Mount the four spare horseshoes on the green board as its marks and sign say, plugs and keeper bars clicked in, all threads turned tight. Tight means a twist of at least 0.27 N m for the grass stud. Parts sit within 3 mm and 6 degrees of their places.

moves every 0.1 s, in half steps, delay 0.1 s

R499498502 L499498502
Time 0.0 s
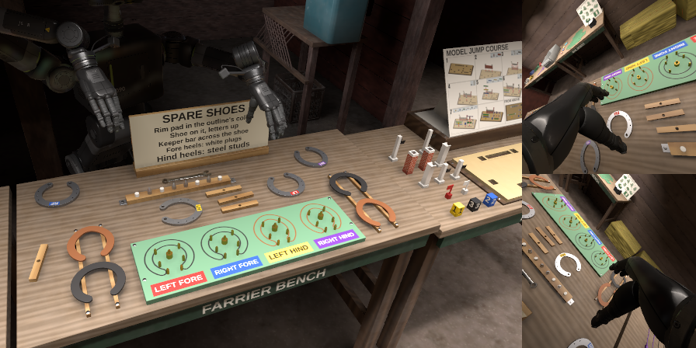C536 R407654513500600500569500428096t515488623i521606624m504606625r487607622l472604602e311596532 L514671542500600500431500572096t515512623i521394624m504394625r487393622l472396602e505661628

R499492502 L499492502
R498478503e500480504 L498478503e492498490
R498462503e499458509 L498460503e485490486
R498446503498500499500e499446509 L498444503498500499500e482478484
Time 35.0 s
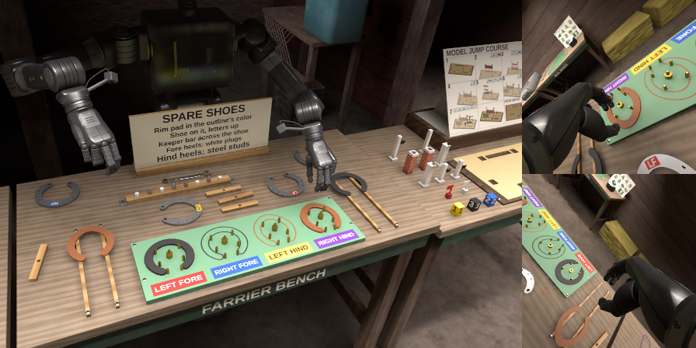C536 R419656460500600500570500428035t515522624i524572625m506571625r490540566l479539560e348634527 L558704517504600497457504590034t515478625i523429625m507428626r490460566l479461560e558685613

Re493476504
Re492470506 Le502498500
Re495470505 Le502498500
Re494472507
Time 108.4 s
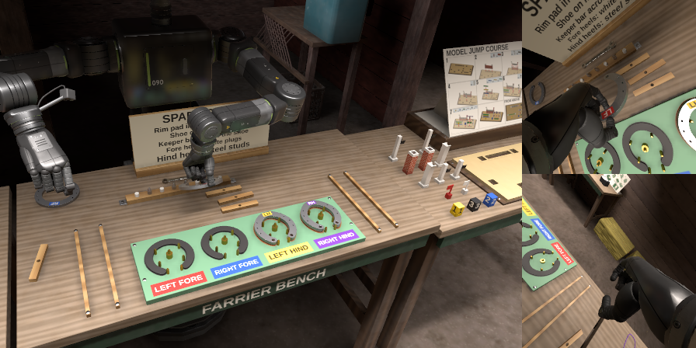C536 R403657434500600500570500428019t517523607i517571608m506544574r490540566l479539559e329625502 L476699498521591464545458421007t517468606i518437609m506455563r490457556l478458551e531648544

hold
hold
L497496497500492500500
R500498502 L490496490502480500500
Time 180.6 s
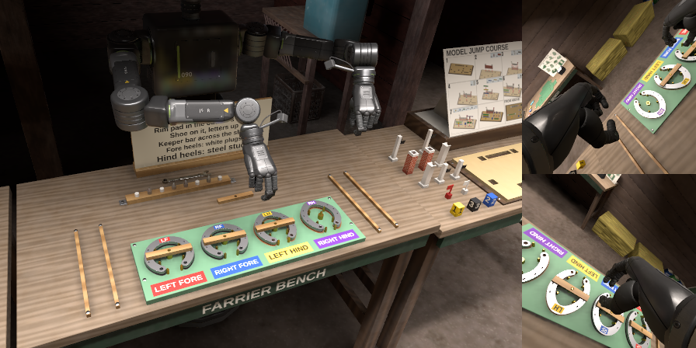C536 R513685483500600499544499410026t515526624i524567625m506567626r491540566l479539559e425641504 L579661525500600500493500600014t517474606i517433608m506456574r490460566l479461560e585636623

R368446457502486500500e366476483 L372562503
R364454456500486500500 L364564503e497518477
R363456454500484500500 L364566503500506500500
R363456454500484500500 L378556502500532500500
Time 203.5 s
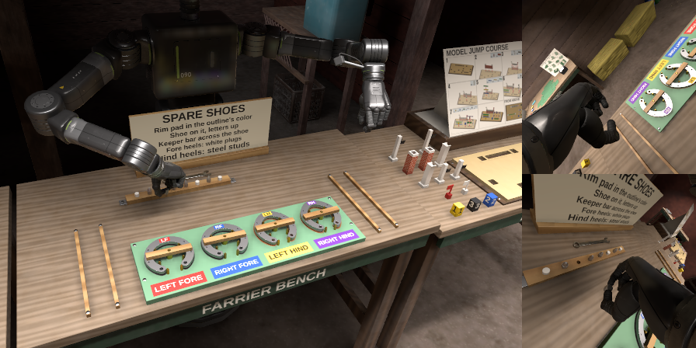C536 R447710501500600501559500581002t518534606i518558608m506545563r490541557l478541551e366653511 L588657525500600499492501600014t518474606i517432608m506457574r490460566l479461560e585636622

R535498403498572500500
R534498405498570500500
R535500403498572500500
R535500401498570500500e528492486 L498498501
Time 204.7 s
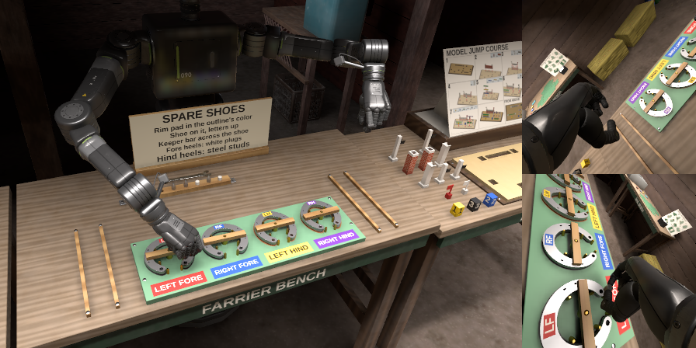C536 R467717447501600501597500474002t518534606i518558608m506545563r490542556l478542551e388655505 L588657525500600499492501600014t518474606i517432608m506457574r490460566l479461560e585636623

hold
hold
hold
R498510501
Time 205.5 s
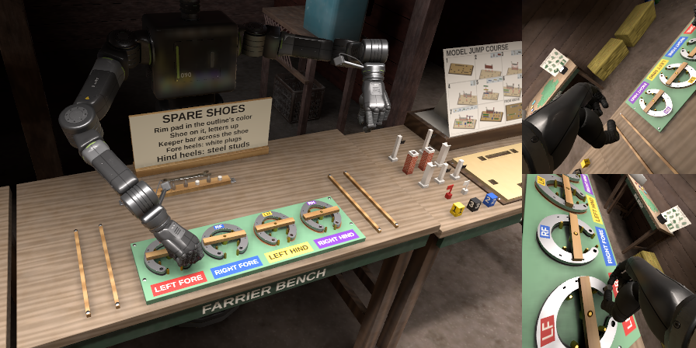C536 R467723446500600499596500473002t517534606i519558608m506545563r490543556l478542551e390658505 L588657525500600499492501600014t518474606i517432608m506457574r490460566l479461560e585636623

R498504501
hold
hold
R498498501t501509496i501490494r500500501
Rt502517490i503483488m500500501l501499501
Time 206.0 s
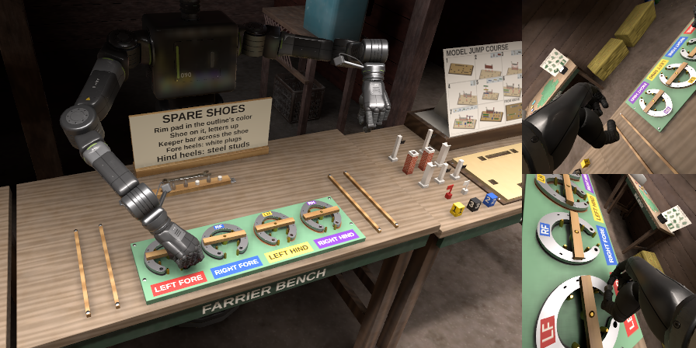C536 R467724446500600499596500473002t517534606i519558608m506545563r490543556l478542551e390659505 L588657525500600499492501600014t518474606i517432608m506457574r490460566l479461560e585636623

R498500501t503524484i505477482
R496500501t504525484
R493510503t504526483i506476481m500500499r500500499l500500499e500500500
R493520504e502504500
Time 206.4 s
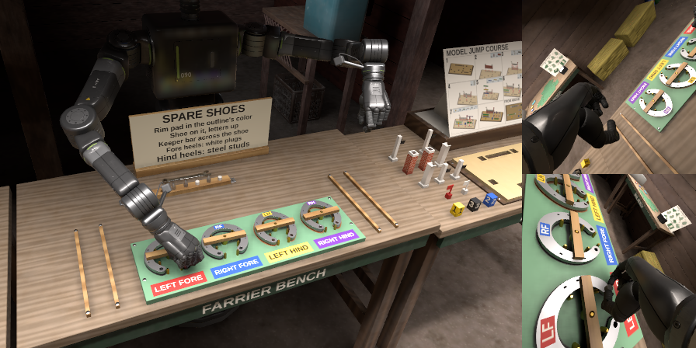C536 R467724446500600499596500473002t517534606i519558608m506545564r490543557l479541552e390659505 L588657525500600499492501600014t518474606i517432608m506457574r490460566l479461560e585636623

R493528504
R492536506
R490538506
R490542506i506476483r500501500
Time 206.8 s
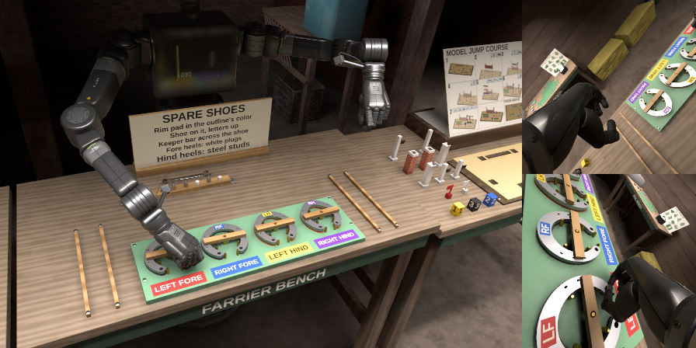C536 R467725447501600498596498473002t517534606i518558607m506545563r490542556l478541551e391659505 L588656526500600499492501600014t518474606i517432608m506457574r490460566l479461560e585636622

hold
hold
R493528504
R493518504
R493510503
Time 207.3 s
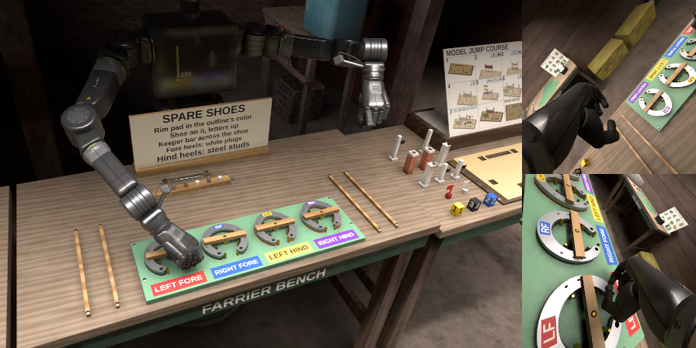C536 R467725447502600498596498472002t517535605i518559607m506545563r490543556l478541551e391659506 L587656526500600499492501600014t518474606i517432608m506457574r490460566l479461560e585636622

R494504501
R494502501
hold
hold
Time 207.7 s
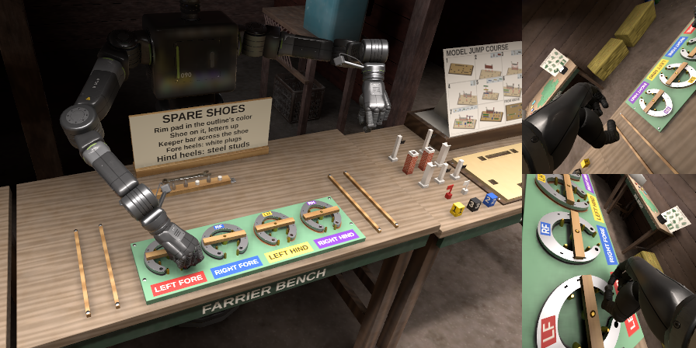C536 R467724447500600499596499473002t517535606i518558608m506545563r490543556l478541551e390659505 L588657525499600499492501600014t518474606i517432608m506457574r490460566l479461560e585636622

R496500501
R498498501
R498494500
R498492500
hold
R498492501
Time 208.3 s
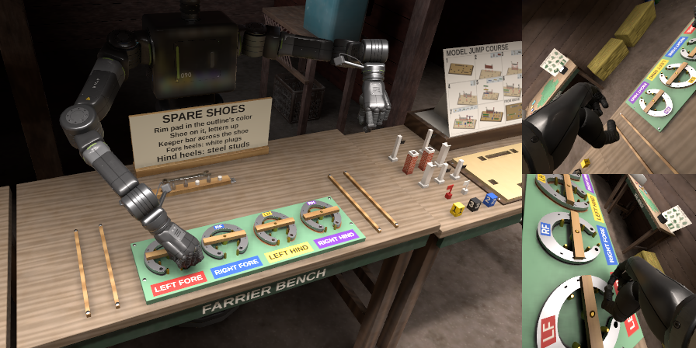C536 R467724447500600500596500473002t517535607i518558609m506545563r490543556l478541551e390659505 L588657525499600499492501600014t518474606i517432608m506457574r490460566l479461560e585636622

hold
Rt504525481i506476481
hold
R498496500t502514492i503486492
R498498500t500500501i500499500
R500500500t500499500i500501500
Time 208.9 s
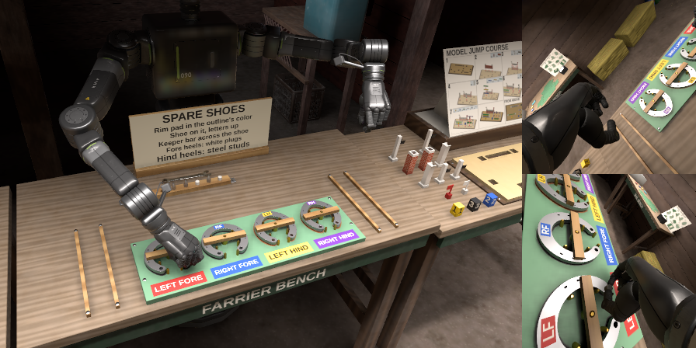C536 R467724447500600499596500473002t517535607i518558609m506545563r490543556l478541551e390658505 L588657525499600499492501600014t518474606i517432608m506457574r490460566l479461560e585636623

Rt500498500i500502500
R500494502t500498499i500502499
R500484502t500498500i500503500
R499468504500496500500t500495500i499505500m500499504r500498503l500500502
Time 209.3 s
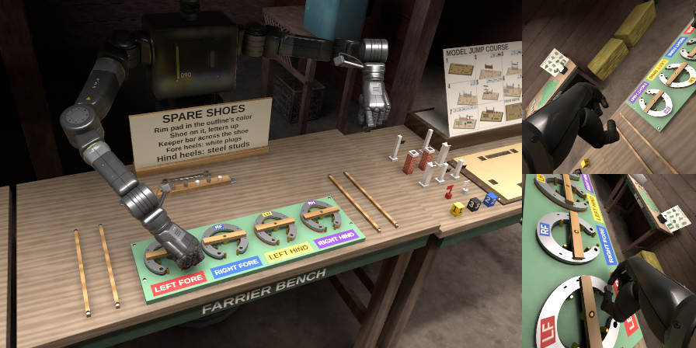C536 R467724446500600499596500473005t517532607i518560609m506545563r490543556l478541551e391658505 L588657525500600499492501600014t518474606i517432608m506457574r490460566l479461560e585636622

R497452512500490500500t500497499i499504499m500498507r500499503l500499503
R497442530500482500500t500499499m500498507r500498506l501498506
R496442554500474500500m500500506r500500504e466472498
R495452583500462500500m500501505r500500502l500500503e458478503
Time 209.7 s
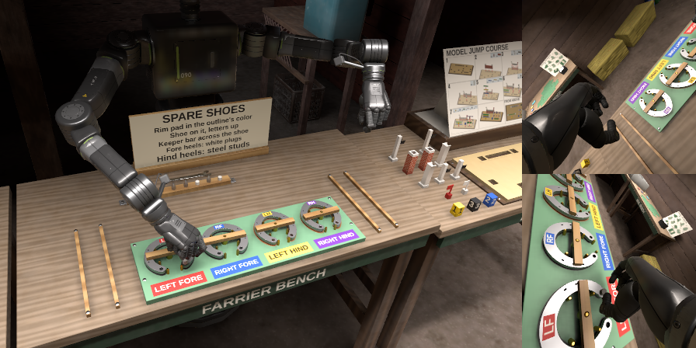C536 R467716449500600499598500479010t517528607i518565608m506543569r490542560l478540554e387655505 L588657525499600499492501600014t518474606i517432608m506457574r490460566l479461560e585636623

R494464607500450500500r500500502l500500502e455488508
R494480622502440500500e463498510
R493490626502434500500r500500502
R494496624502432500500r500500502l501500501
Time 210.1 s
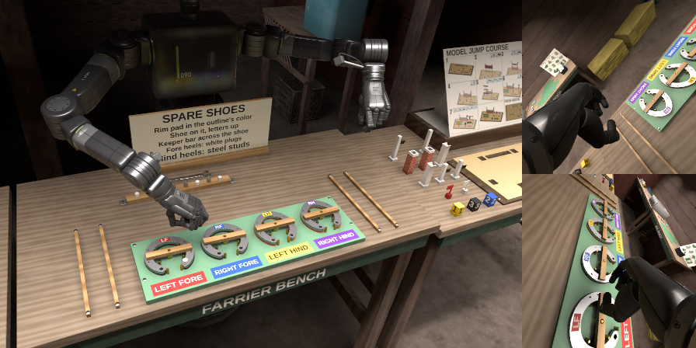C536 R466708468500600498599500511010t517529606i517565608m506543574r490541563l478539558e379652506 L588657525499600499492501600014t518474606i517432608m506457574r490460566l479461560e585636623

R494498622502428500500
R495500618502428500500r500499501
R495500618502428500500r500499501e513504497
R495500620502428500500
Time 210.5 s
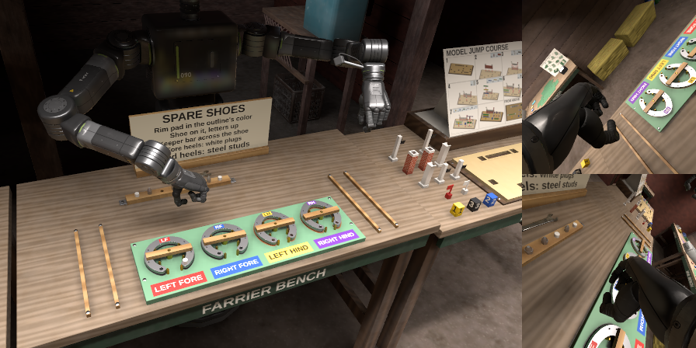C536 R465708492500600499583501556010t517529606i517565608m506543574r490541565l479539559e377654507 L588657525500600499492501600014t518474606i517432608m506457574r490460566l479461560e585636622

R494502622502430500500
R495508626502432500500
R495514628502436500500e536516496
R495524618500444500500e540518497
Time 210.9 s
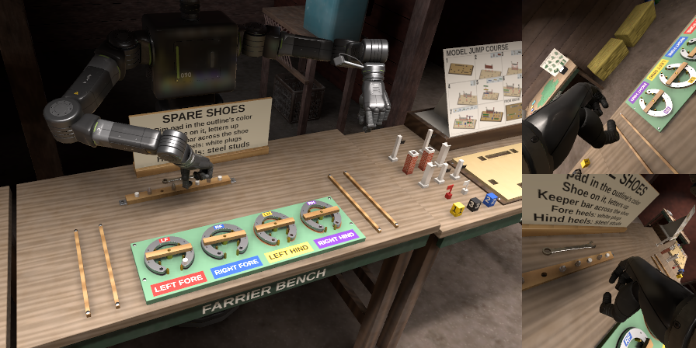C536 R465709516500600499547501588010t517529606i517565608m506543574r490540566l479539559e381656506 L588657525499600499492501600014t518474606i517432608m506457574r490460566l479461560e585636622

R495536601500454500500
R495546573500466500500
R497546540502478500500
R498536518502486500500
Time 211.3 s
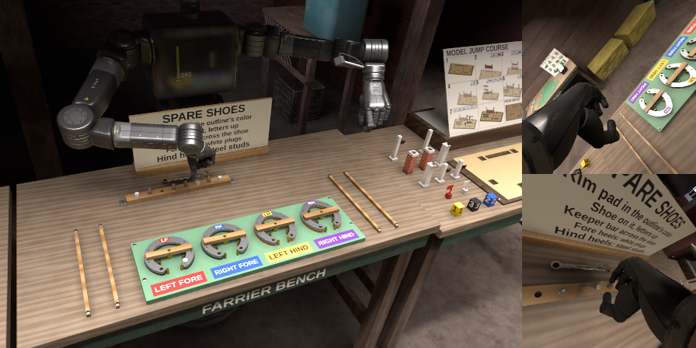C536 R464715537500600499516501599010t517529606i517565608m506543574r490540566l479539559e388660506 L588657525499600499492501600014t518474606i517432608m506457574r490460566l479461560e585636622

R497518505
hold
hold
hold
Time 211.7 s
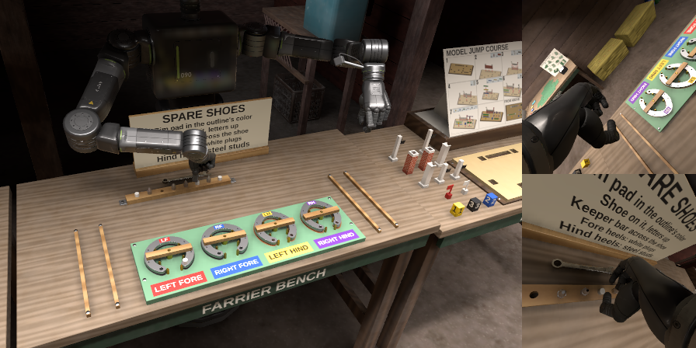C536 R464720539500600500509500600010t517529606i517565608m506543574r490540566l479539559e390663507 L588657525499600499492501600014t518474606i517432608m506457574r490460566l479461560e585636622

R498504501
R500512500
R500518500500502500500
R500520500
R498524500
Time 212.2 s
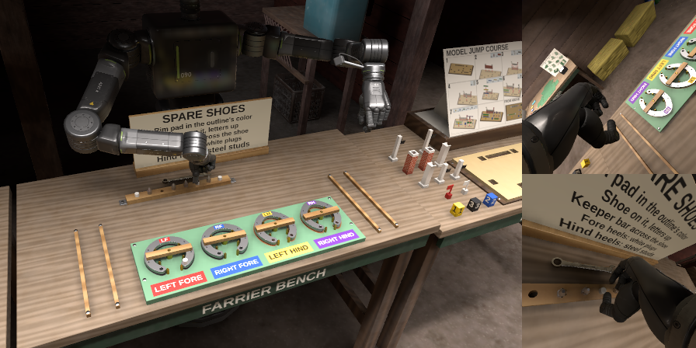C536 R464723539500600500510500600010t517529606i517565608m506543574r490540566l479539559e390664507 L588657525499600499492501600014t518474606i517432608m506457574r490460566l479461560e585636622

R498524501
R498520501
R498514501
hold
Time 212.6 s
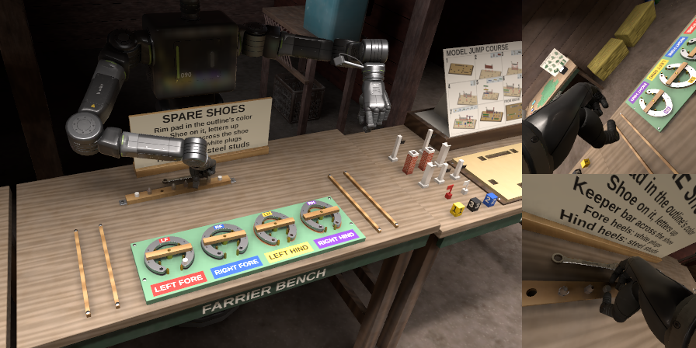C536 R465727539500600500510500599010t517529606i517565608m506543574r490540566l479539559e390666508 L588657525499600499492501600014t518474606i517432608m506457574r490460566l479461560e585636622

hold
hold
Rt500503500i500497500
Rt500505500i500495500
hold
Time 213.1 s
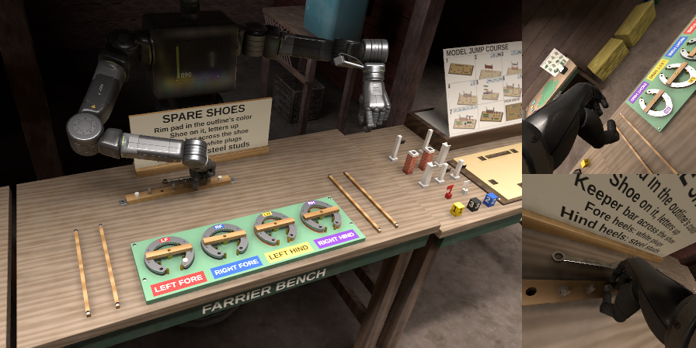C536 R465728539500600500510500599008t517531606i518564608m506543574r490540566l479539559e391667509 L588657525499600499492501600014t518474606i517432608m506457574r490460566l479461560e585636622

Ri501495500
Ri500495500
Rt500497499i500499499
Rt501501498i501498498m500500499r500500499
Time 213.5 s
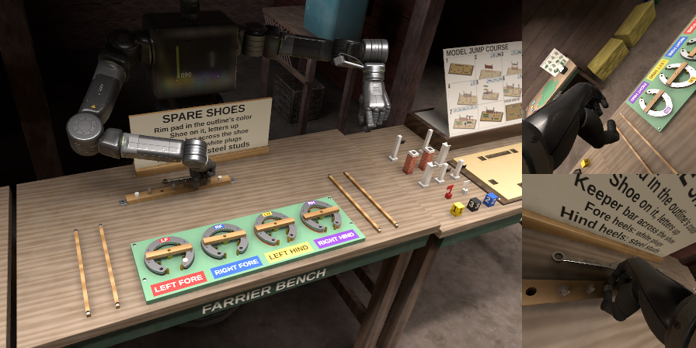C536 R465728539500600500510500599003t517533607i518559608m506543574r490540566l479539559e391667509 L588657525499600499492501600014t518474606i517432608m506457574r490460566l479461560e585636622

Rt501505497i501496497m500500497r500500497l500500497
Rt501507497i501494497
Rm500500497r500500497
Rt500507498i501493497m500500497r500500497l501501498
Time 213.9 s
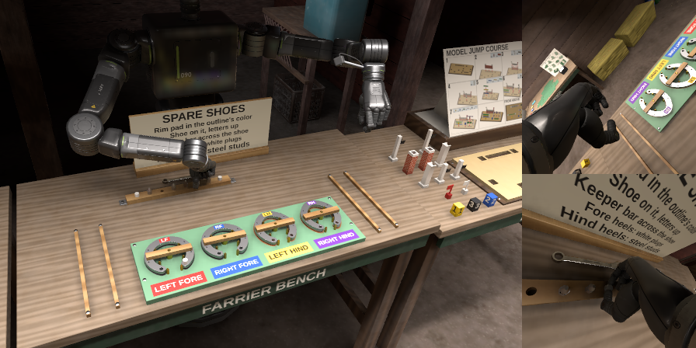C536 R465728539500600500510500599002t518534605i518558607m506544571r490540563l479539557e391667509 L588657525499600499492501600014t518474606i517432608m506457574r490460566l479461560e585636622

R498488501m500500497r500500497l501501498
R498474501m500500497r500500497l500501498
R498456500500502500500t501507497i501492496m500500497r500500497l500500498e496476489
R499442496500506500500
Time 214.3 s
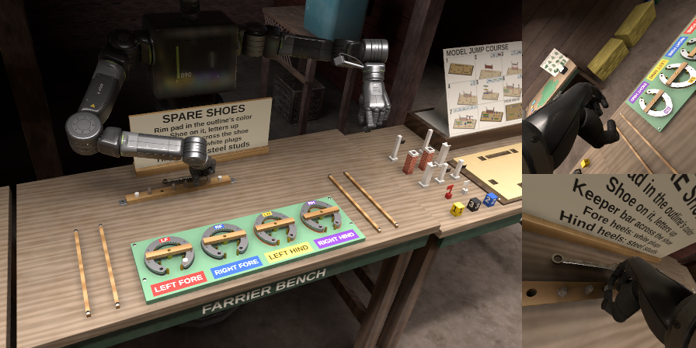C536 R465725539500600500510500599002t517534606i518558608m507544567r491540560l479540554e390666508 L588657525499600499492501600014t518474606i517432608m506457574r490460566l479461560e585636622

R510436476500518500500m500500497r500501498l500501498
R522438452500530500500
R537452422500544500500
R547466404500556500500m500501498r499501499l500501499
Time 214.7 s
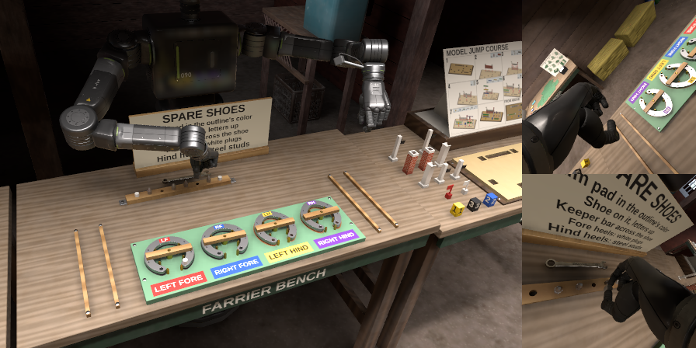C536 R468713532500600500525500597002t517534606i518558608m507544564r491541557l479541552e389660506 L588657525499600499492501600014t518474606i517432608m506457574r490460566l479461560e585636622

R551480397500564500500e503484495
R550488399500568498500e505486495
R547494402499568498500r500501499
R545498406498570500500
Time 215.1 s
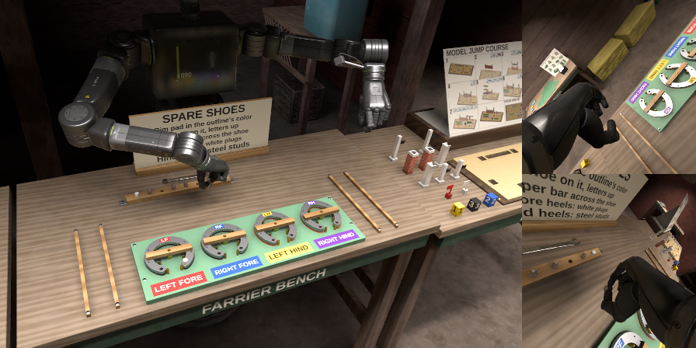C536 R478710512500600501564500577002t517534606i518558608m507545562r490542556l478542551e390657505 L588657525499600499492501600014t518474606i517432608m506457574r490460566l479461560e585636622

R544498410498572500500
R544500410498572500500
R546500408499570498500e524490493
R547500402499570498500
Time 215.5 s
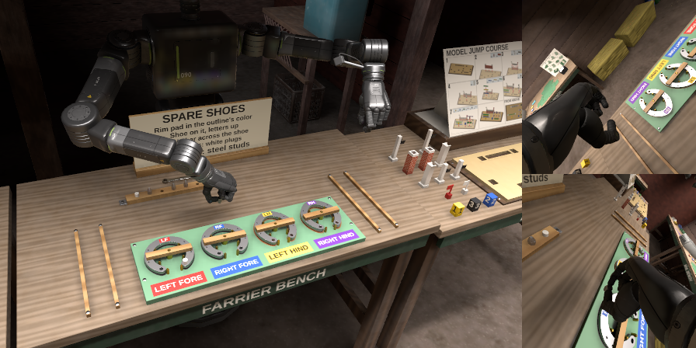C536 R487710493499600501593500538002t517534606i518558608m507545562r490542556l478542551e392656504 L588657525500600499492501600014t518474606i517432608m506457574r490460566l479461560e585636622

R550504399498568500500
R551510397498564500500
R546518406498554500500
R539528421496544499500
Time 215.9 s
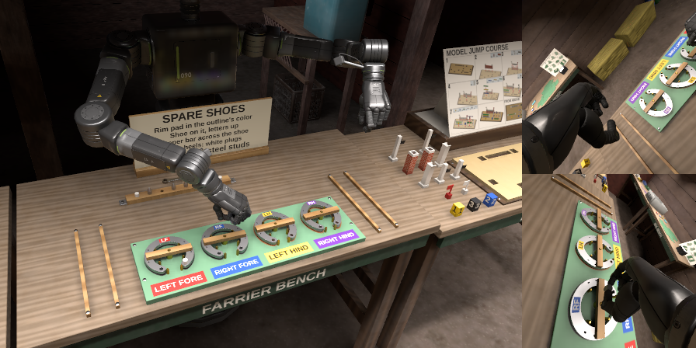C536 R498711473500600501600500493002t517534606i518558608m507545562r490542556l478542551e401655503 L588657525500600499492501600014t518474606i517432608m506457574r490460566l479461560e585636622

R527536447496532499500
R515538471498522500500e536508506
R503526488
hold
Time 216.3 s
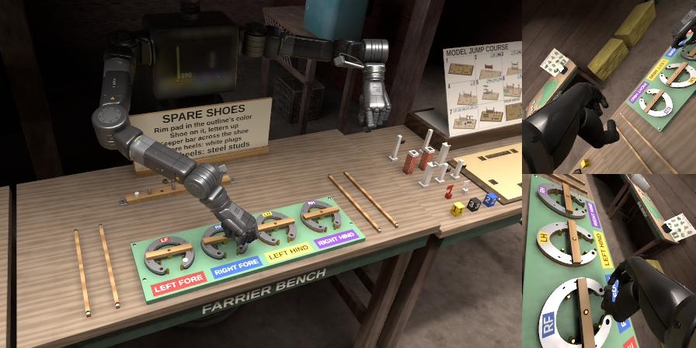C536 R503718463500600501596500473002t517534606i518558608m507545562r490542556l478542551e411656504 L588657525499600499492501600014t518474606i517432608m506457574r490460566l479461560e585636622

R498500501
hold
hold
R500512502
R501522502
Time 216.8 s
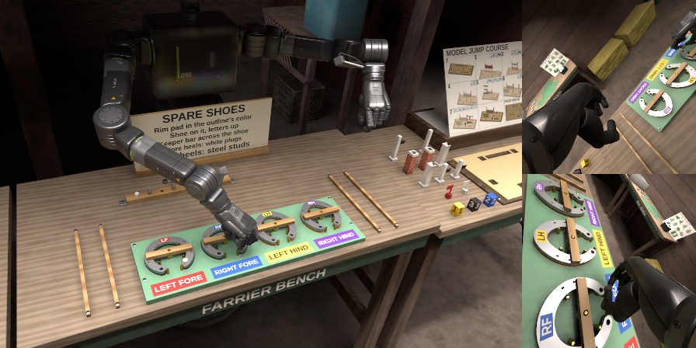C536 R503719462500600500596500473002t517534606i518558608m507545562r490542556l478542551e412656504 L588657525500600499492501600014t518474606i517432608m506457574r490460566l479461560e585636622

R501526502
R500518502
R497512503
R498502501
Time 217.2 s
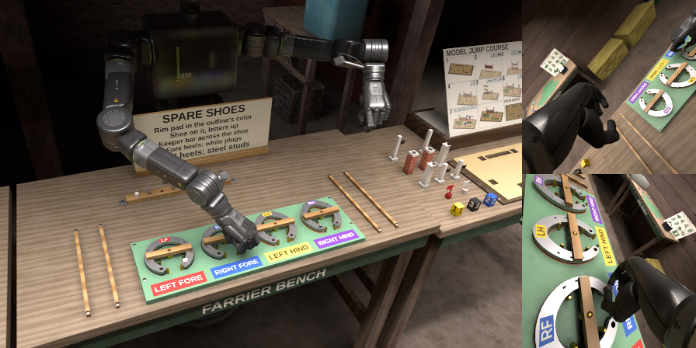C536 R504723463500600500596500473002t517534606i518558608m507545562r490542556l478542551e414659506 L588657525499600499492501600014t518474606i517432608m506457574r490460566l479461560e585636622

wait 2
R498498501
Rt502513494i503487492m500500502r500500501l500499501
R498500501t503521487i505480485
Rt504524484i506477482m500500501
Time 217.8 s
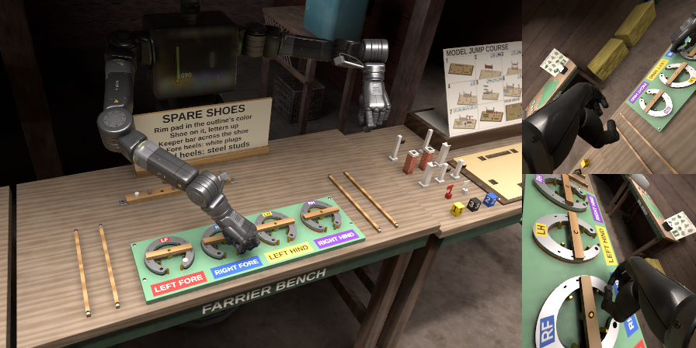C536 R504724463500600500596500473002t517534606i518558608m507545563r490542556l478542551e414659506 L588657525499600499492501600014t518474606i517432608m506457574r490460566l479461560e585636622

Rt504525484i506476482m500500499r500501499l501500499
R497504503
R495514503
R493524504500500502500t504525483
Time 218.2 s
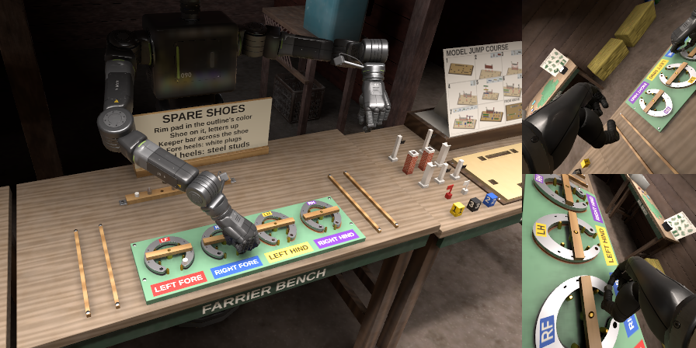C536 R504724463500600500596499473002t517534606i518558608m507545563r490543556l478541551e414659506 L588657525500600499492501600014t518474606i517432608m506457574r490460566l479461560e585636622

R493532504500500502500
R492538506
R492540506
R492542506
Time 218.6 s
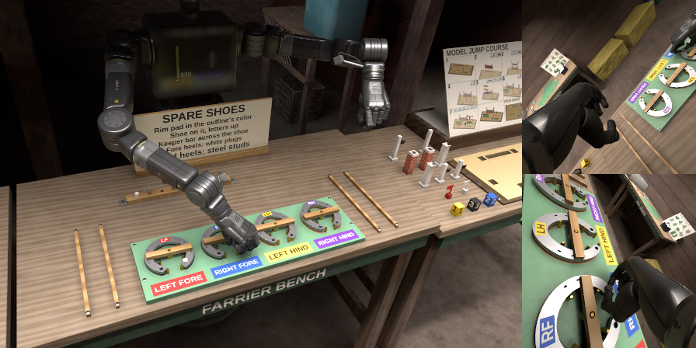C536 R503725463502600499596498472002t517534606i518558607m507545563r490543556l479541551e414660506 L587656526500600499492501600014t518474606i517432608m506457574r490460566l479461560e585636622

R492542506
R493536504
R495524505
R495514503
R495506503
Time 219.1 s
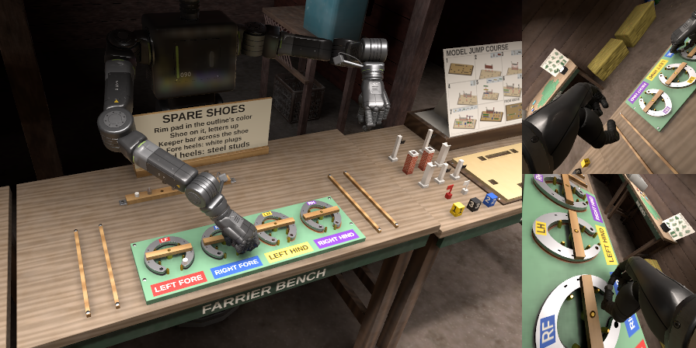C536 R503725463501600499596498472002t517534605i518558607m507545563r490543556l479541551e414660506 L587657526500600499492501600014t518474606i517432608m506457574r490460566l479461560e585636622

R497504503
R497504503
hold
hold
R498500501
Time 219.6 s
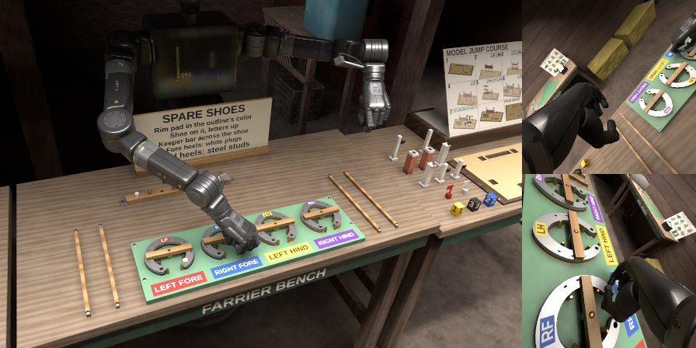C536 R503724463500600499596499472002t517534606i518558608m507545563r490543556l479541551e414660506 L588657525500600499492501600014t518474606i517432608m506457574r490460566l479461560e585636622

R500498502
R500494502
R498492501
hold
hold
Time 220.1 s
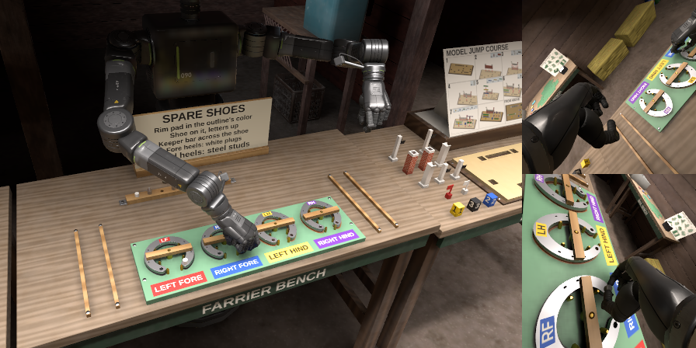C536 R504724463500600500596500473002t517534607i518557608m507545563r490543556l479541551e414660506 L588657525499600499492501600014t518474606i517432608m506457574r490460566l479461560e585636622

Rt504526481
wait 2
R500498500t502514492i503487492
R500500500t500499500i500499500
Ri500501500
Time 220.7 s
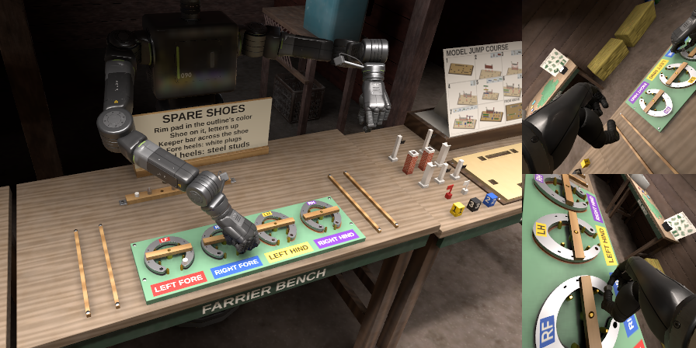C536 R504724463500600499596500473002t517534607i518557608m507545563r490543556l479541551e414660506 L588657525499600499492501600014t518474606i517432608m506457574r490460566l479461560e585636623

Rt500498500i500502500
R500488502t500498500i500503500
R497474503t500497500i500503500
R490454506500494500500t500495499i499506499m500499504r500499504l500500502
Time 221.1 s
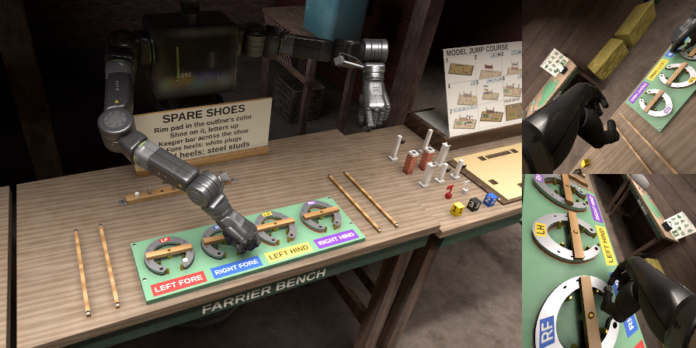C536 R504724463500600500596500473006t517531607i518559609m507545563r490543556l479541551e414660506 L588657525499600499492501600014t518474606i517432608m506457574r490460566l479461560e585636622

R481444512500488500500t500497499i499504499m500500506l500499503e472470487
R459442525500478500500t500500499m500500506r500498507l500498506
R435448540500468500500m500500506
R408460559502454500500m500499505r499500503l500500503
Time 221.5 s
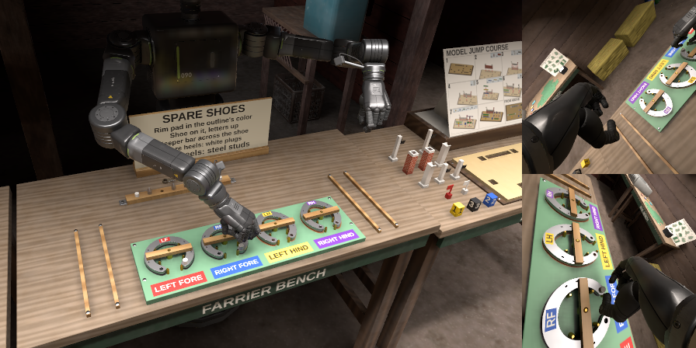C536 R501714465500600499598500480012t517528606i518565608m507544568r490541561l478540554e408654503 L588657525499600499492501600014t518474606i517432608m506457574r490460566l479461560e585636622

R391472571502444500500r500500502l500500502
R384486576502436500500m500500502r500500502
R381494577502432500500e410500516
R386498574502430500500r500499501l501500501e422496519
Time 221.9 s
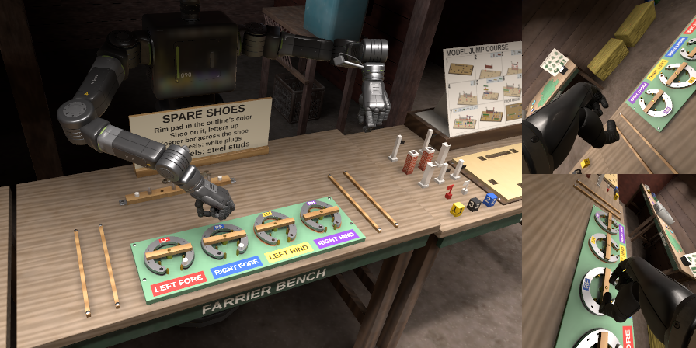C536 R481708478500600499599500516010t517529606i518565608m507543573r490541565l478540558e388654504 L587657525499600499492501600014t518474606i517432608m506457574r490460566l479461560e585636622

R389502573501428502500
R391502573501426502500
R391502573502426500500
R386500574502428500500
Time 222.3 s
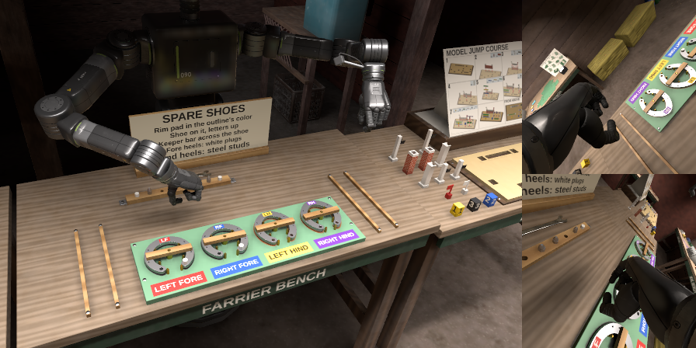C536 R459708492500600498580501560010t517529606i517565608m507543574r490540566l479539559e373653508 L588657525499600499492501600014t518474606i517432608m506457574r490460566l479461560e585636622

R384502576501430502500e441486525
R383508578501434502500e440484529
R384518576501438502500e437484535
R398532567504448501500
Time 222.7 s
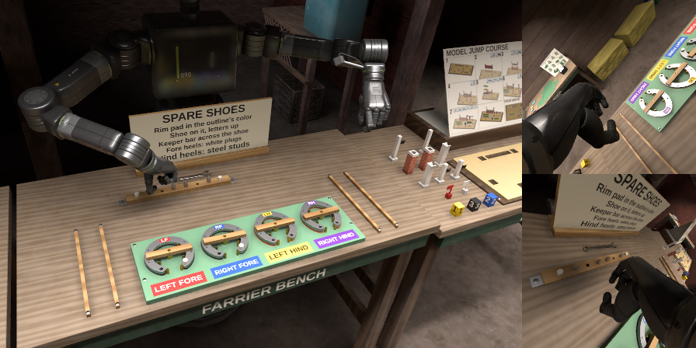C536 R437708507500600498543501590010t517529606i517565608m507543574r490540566l479540559e360651514 L587657525499600499492501600014t518474606i517432608m506457574r490460566l479461560e585636622

R417544555504458501500
R444550536501470502500
R471546520500482502500
R490528508
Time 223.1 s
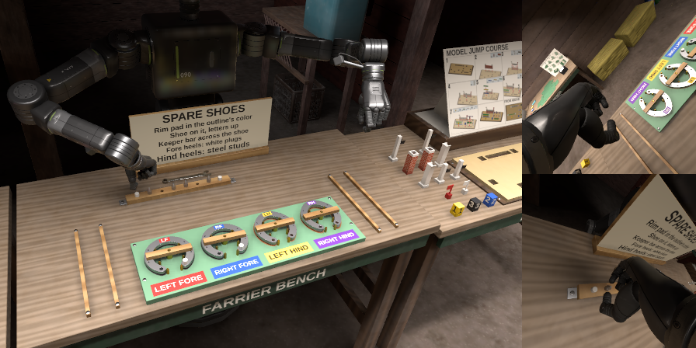C536 R420716518500600499514501599010t517529606i517565608m507543574r490540566l479540559e351651520 L587657525500600499492501600014t518474606i517432608m506457574r490460566l479461560e585636622

R498510501500496500500
hold
hold
hold
